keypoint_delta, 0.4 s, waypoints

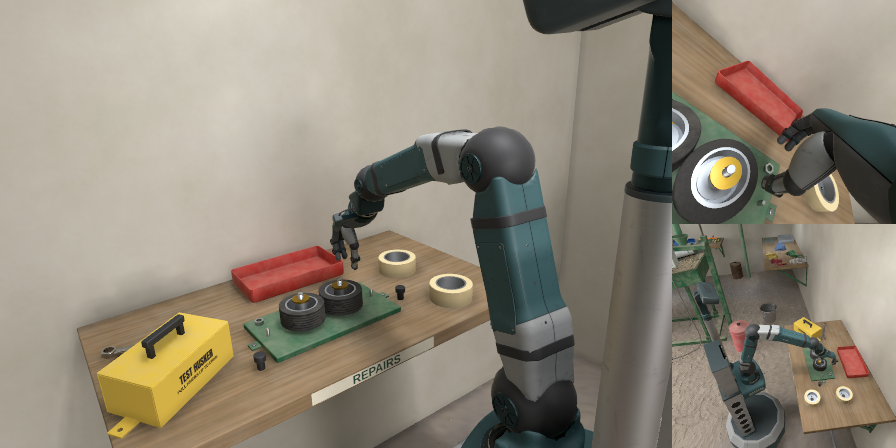R -6 473 1075, 0 100 1, -45 -1 89, 50, tips 15 14 124, 24 80 125, 6 79 125. Base. Camera 1434, -2 34 94, 100 7 0

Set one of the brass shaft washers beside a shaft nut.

R483498457502499505499500492t500502500i500498500m501498500
